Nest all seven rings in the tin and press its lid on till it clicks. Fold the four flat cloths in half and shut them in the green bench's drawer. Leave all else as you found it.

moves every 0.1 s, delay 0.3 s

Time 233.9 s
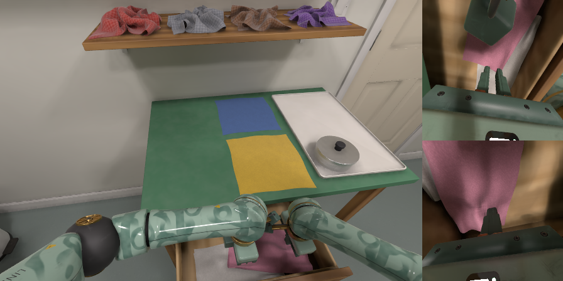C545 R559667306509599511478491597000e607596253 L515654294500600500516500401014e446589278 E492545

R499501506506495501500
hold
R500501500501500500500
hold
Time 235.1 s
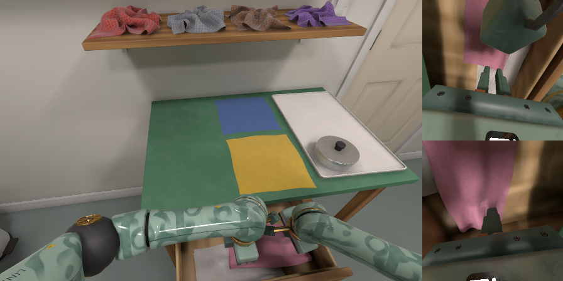C545 R558663310507597524469479593000e610594252 L515654294500600500516500401014e446589277 E492545

R507497497495505498530
R508500497495504498500
R508500496495504498523
R508500496495504498500
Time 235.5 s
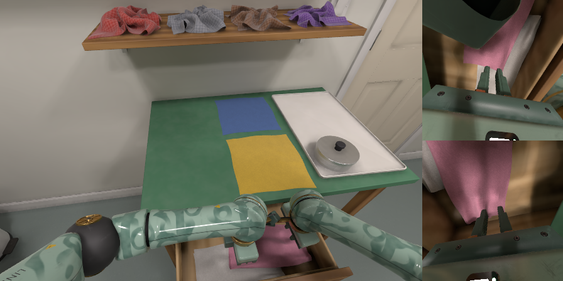C545 R560659309512598514477489597023e609594255 L515654294500600500516500401014e446589277 E492545

R507501496496504498500
R504505498497502498500
R502510499498501499500
R500513500
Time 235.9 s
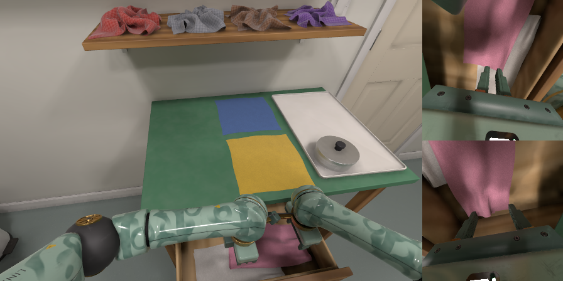C545 R564659308516599506482497598068e609594256 L515654294500600500516500401014e446589277 E492545

R500513499499500500500
R500510499
R500507500e495504497
R500506500
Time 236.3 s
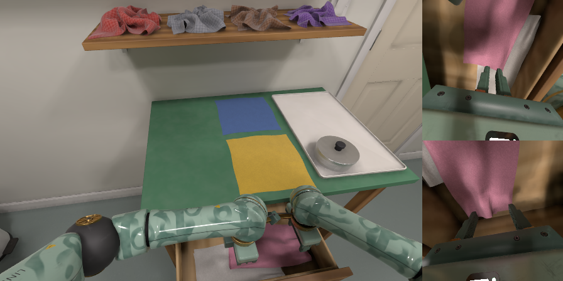C545 R565663307517598502485501599068e607595257 L515654294500600500516500401014e446589277 E492545

R500505500
hold
hold
hold
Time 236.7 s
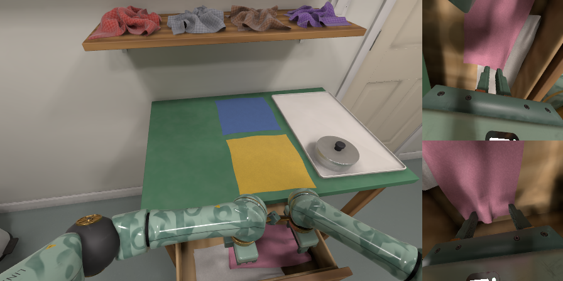C545 R565667307517599501485502599068e605597256 L515654294500600500516500401014e446589277 E492545

R500502498499500500493
R500502496499500500490
R500502496
R501502495499500500490
R501502495499500500490
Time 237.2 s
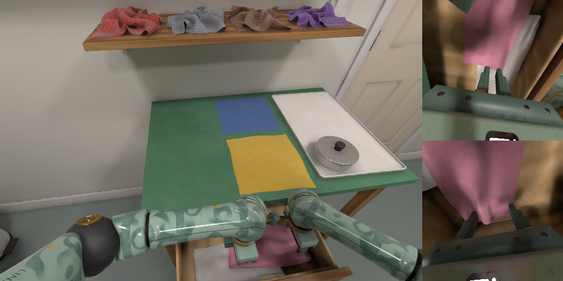C545 R565667308517599502485501599068e605597256 L515654294500600500516500401014e446589277 E492545

R501502495499500499497
R501502495
R501502494499500500494
R501502495
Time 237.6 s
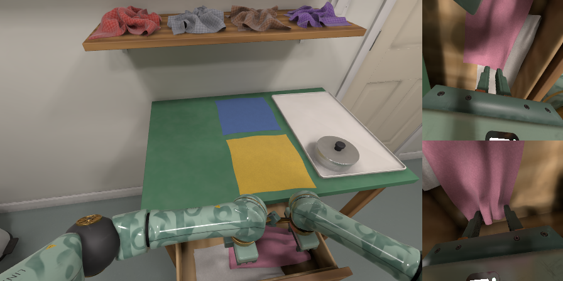C545 R565668306517599502485501599048e606596255 L515654294500600500516500401014e446589277 E492545

R501502495
hold
R500501497
R500497498
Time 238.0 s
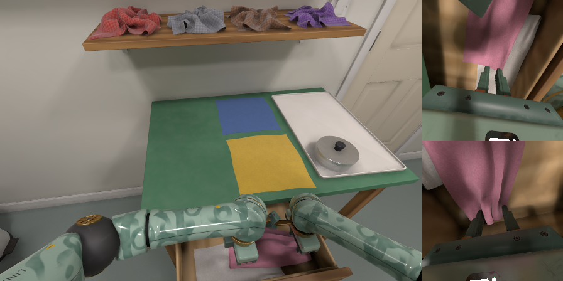C545 R565668305517599502485501599040e607596254 L515654294500600500516500401014e446589277 E492545

R500494498499500500490
R501494498499500500490
R501497497498500499500
R500499497498500499503
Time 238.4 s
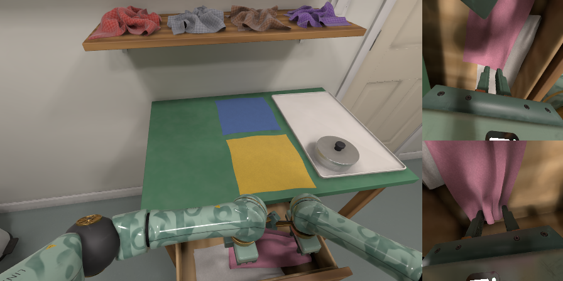C545 R565667304517599501485501599039e607596254 L515654294500600500516500401014e446589277 E492545

hold
R500502500
R500504500
R500505500
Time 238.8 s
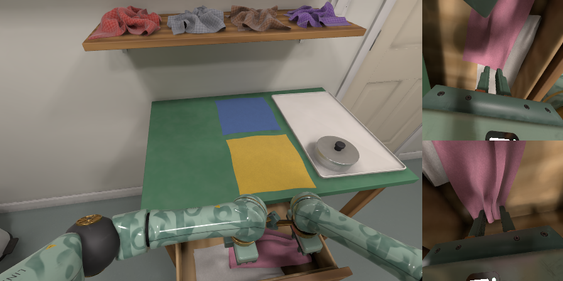C545 R565666303518598499485503599033e607595254 L515654294500600500516500401014e446589277 E492545

R500504499
R500502499
hold
hold
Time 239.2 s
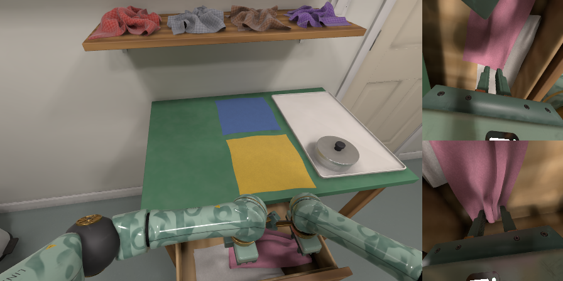C545 R565667303518598499485504599033e607596254 L515654294500600500516500401014e446589277 E492545

R500502501500500500506
R499502503500500500511
R499502504
R499502505500500500506
R500502505
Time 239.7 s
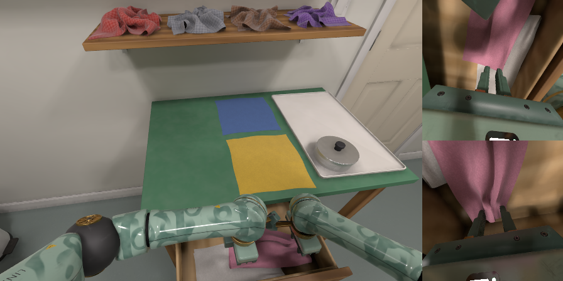C545 R565667303518598500485503599032e607596254 L515654294500600500516500401014e446589277 E492545

R500502505500500500505
R500502504
R500502504
hold
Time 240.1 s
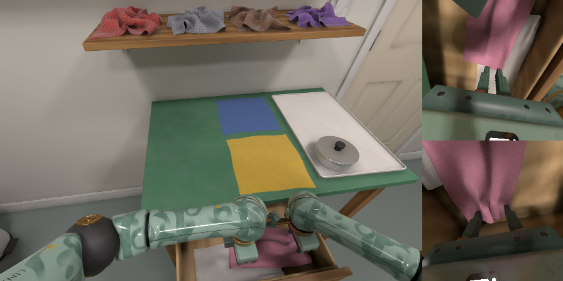C545 R565667306518598500485502599049e606596255 L515654294500600500516500401014e446589277 E492545

R500502501499500500505
R500502499
R500502497500500500506
R500502496
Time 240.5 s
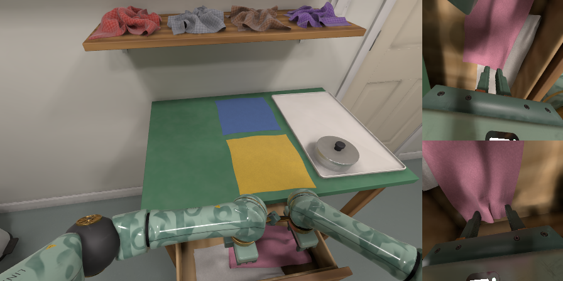C545 R565667307518598501485502599053e605597256 L515654294500600500516500401014e446589277 E492545

R501502496499500500505
R501502496
R501502496499500500505
R501502495
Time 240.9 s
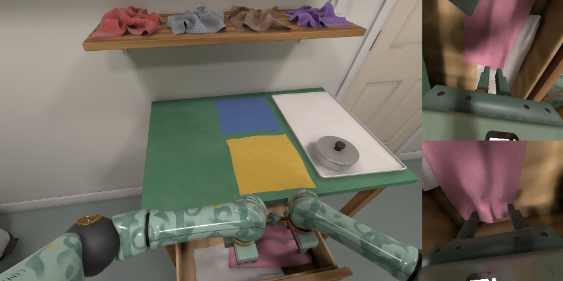C545 R565667307517598501485501599064e605596256 L515654294500600500516500401014e446589277 E492545

R501502495499500500504
R501502495
R501502496499500500505
R501502496
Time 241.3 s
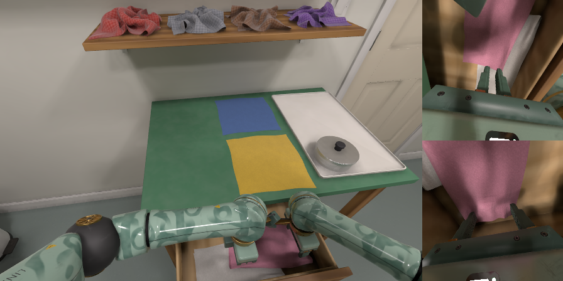C545 R565667306517599501485501599075e606596255 L515654294500600500516500401014e446589277 E492545

R501502496499500499505
R501502495
R501502495
hold
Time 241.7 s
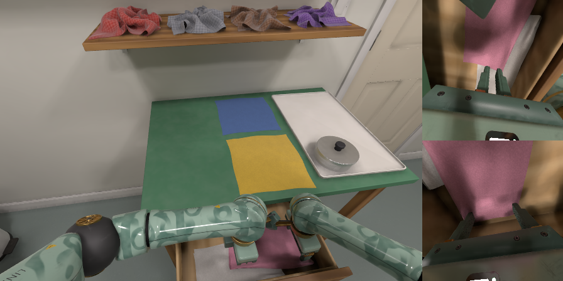C545 R565667304517599501485501599084e607596254 L515654294500600500516500401014e446589277 E492545

hold
hold
R501498498
R501495498499500500497
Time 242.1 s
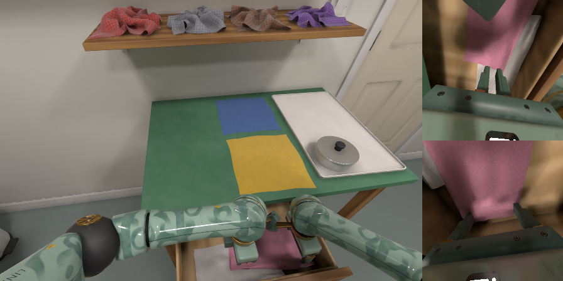C545 R565667303518598501485501599088e607596254 L515654294500600500516500401014e446589277 E492545

R500492499500500500500
R498488499500500501495
R489476497500500506500
R482466496500500510495
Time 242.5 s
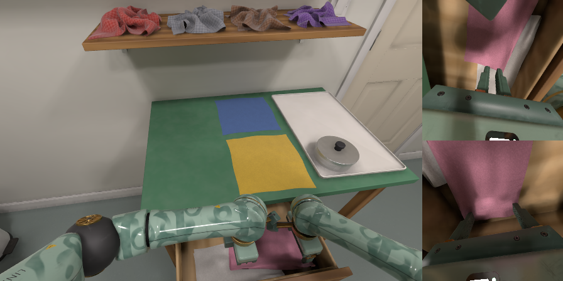C545 R565666303517598501485502599085e608595254 L515654294500600500516500401014e446589277 E492545

R482470496500500510500
R487479497499500507495
R489484498499500505500
R491486498499500504500e501499501
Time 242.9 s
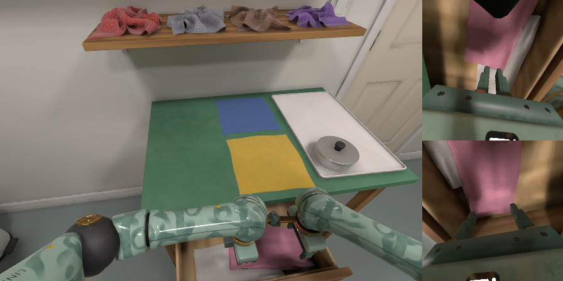C545 R561657302510600501484500599075e611592254 L515654294500600500516500401014e446589277 E492545

R493490498
R496494499
R498497500500500501500
hold
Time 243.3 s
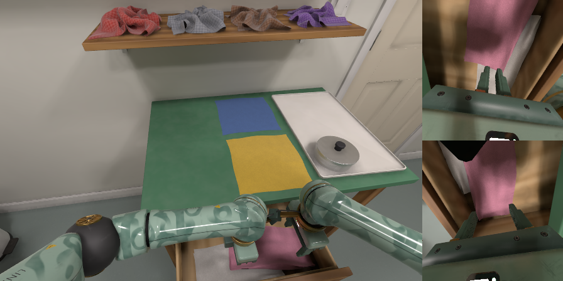C545 R556649301501600500484500599070e613590255 L515654294500600500516500401014e446589277 E492545

hold
hold
hold
R499500499 L499500499 B500499500
R498500499 L498500499 B500498500
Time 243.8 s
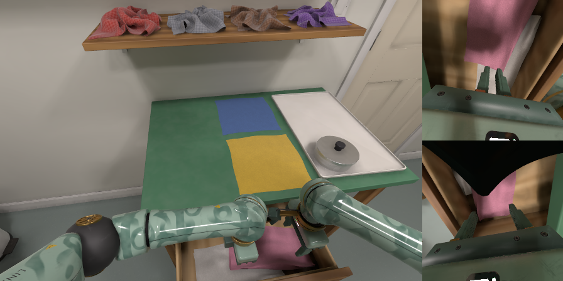C545 R555648301500600500484500599070e613590255 L515654294500600500516500401014e446589277 E492545

R497499499 L497500499 B500497500
R496499500 L496499499 B500496500
R495500499 L495499499 B500495500
R495500499 L494500499 B500495500
R494500499 L494500499 B500494500
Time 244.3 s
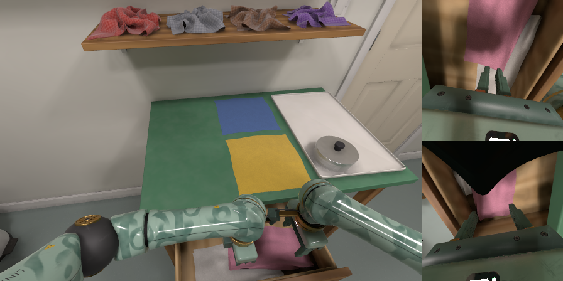C545 R554648300500600500484500599070e612590255 L515654294500600500516500401014e445590277 E492545

R492500498 L493500499 B500493500
R492500498 L492500499 B500492500
R491499498 L491500499 B500491500
R490499498 L490499498 B500490500
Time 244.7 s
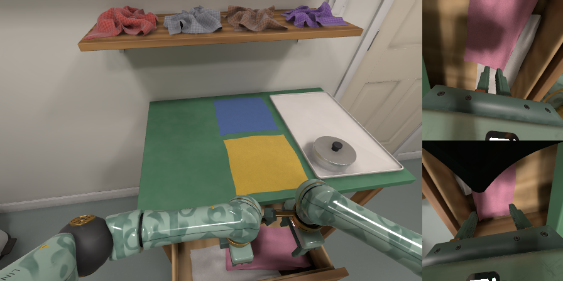C545 R552648300500600500484500599070e611592256 L512654293500600500516500401014e443590277 E492545

R489500499 L489500498 B500489500
R489500498 L489500498 B500488500
R488500498 L487500498 B500488500
R487500498 L487499498 B500488500
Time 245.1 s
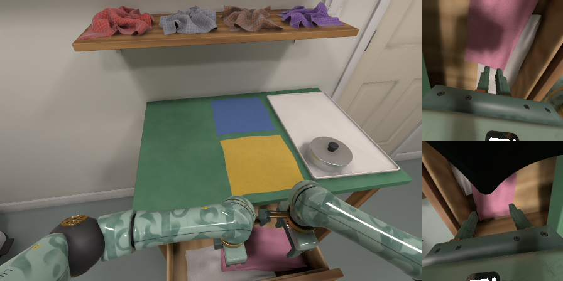C545 R548647299500600500484500599070e608594257 L508654293500600500516500401014e439590277 E492545

R486500498 L486500498 B500487500
R486500497 L486500498 B500486500
R487499498 L487500498 B500485500
R485499498e487508503 L485500498 B500484500
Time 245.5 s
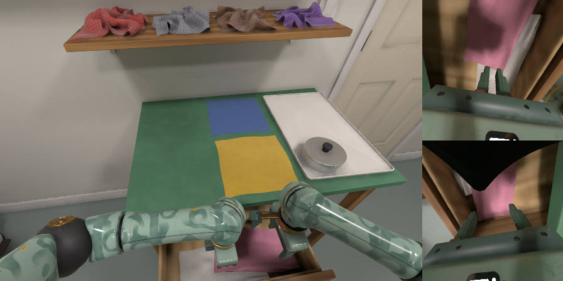C545 R543648299500600500484500599070e604596259 L503654292500600500516500401014e433590277 E492545

R485500498e486509502 L485500498 B500484500
R484500497 L484500498 B500484500
R484500497 L484499498 B500484500
R483499497 L483499497 B500484500
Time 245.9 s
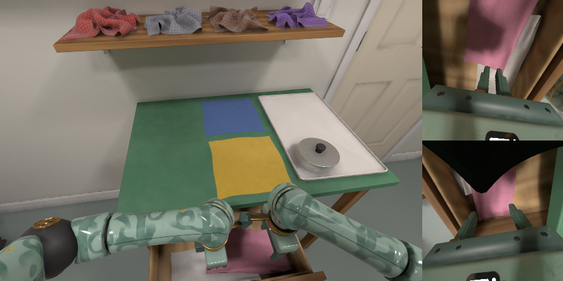C545 R537648298500600500484500599070e600599261 L497654291500600500516500401014e427590276 E492545

R483499497 L483500497 B500484500
R483500497 L483500498 B500483500
R483500498 L483500498 B500482500
R483500498 L484500498 B500482500
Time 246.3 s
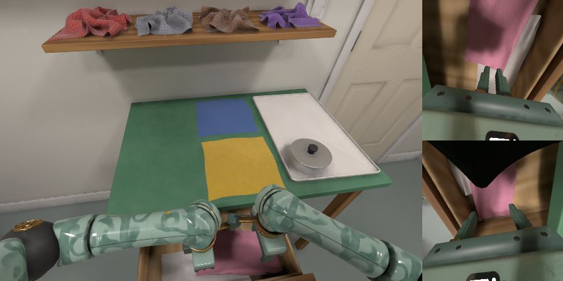C545 R530647297500600500484500599070e594602262 L490654290500600500516500401014e420590275 E492545

R483500497 L483500497 B500483500
R483500497 L482500497 B500483500
R482499497 L482500497 B500483500
R484499497e483505502 L483500497 B500483500
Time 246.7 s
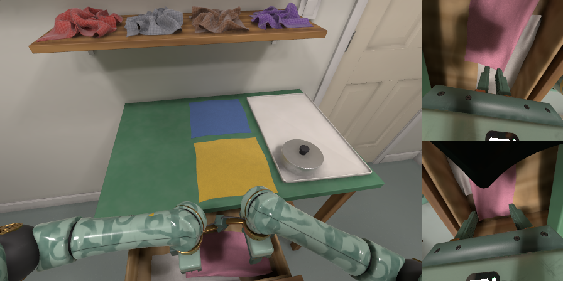C545 R522648296500600500484500599070e587604264 L483654289500600500516500401014e413589273 E492545

R484500498e483505501 L484500497 B500483500
R483500497 L483500497 B500483500
R483499497500500500500 L483500498 B500483500
R484499498 L484500498 B500483500
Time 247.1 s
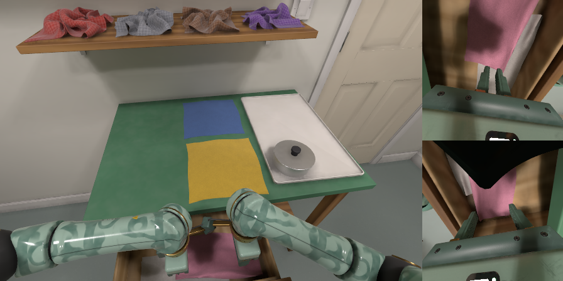C545 R515647295500600500484500599070e581606266 L475654288500600500516500401014e406588270 E492545

R485500498 L485500498 B500484501
R485500497 L485499497 B500485501
R485500497 L485499497 B500485500
R485499498 L486500498 B500485500
